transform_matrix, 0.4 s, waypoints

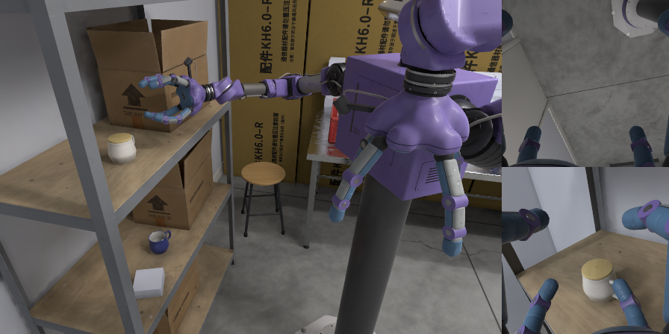R 680 -354 677, 96 29 4, 20 -53 -83, 115, tips 0 -67 179, 68 0 179, 0 68 179, -68 0 179. L 329 363 694, 0 0 -100, 0 -100 0, 195, tips 0 110 179, 110 0 179, 0 -110 179, -110 0 179. Camera 689 711 1001, -27 -83 -49, -95 31 0
right matrix: 0.219 0.198 0.955 0.680 -0.798 -0.526 0.293 -0.354 0.561 -0.827 0.043 0.677; gripper: 0.115; thumb: 0.000 -0.067 0.179; index: 0.068 0.000 0.179; middle: 0.000 0.068 0.179; ring: -0.068 0.000 0.179
left matrix: 1.000 0.000 0.000 0.329 0.000 -1.000 0.000 0.363 0.000 0.000 -1.000 0.694; gripper: 0.195; thumb: 0.000 0.110 0.179; index: 0.110 0.000 0.179; middle: 0.000 -0.110 0.179; ring: -0.110 0.000 0.179

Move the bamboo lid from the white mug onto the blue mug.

right matrix: 0.054 -0.180 0.982 0.728 -0.929 -0.369 -0.017 -0.351 0.365 -0.912 -0.187 0.652; gripper: 0.116; thumb: 0.000 -0.068 0.179
left matrix: 1.000 0.000 0.000 0.328 0.000 -1.000 0.000 0.363 0.000 0.000 -1.000 0.694
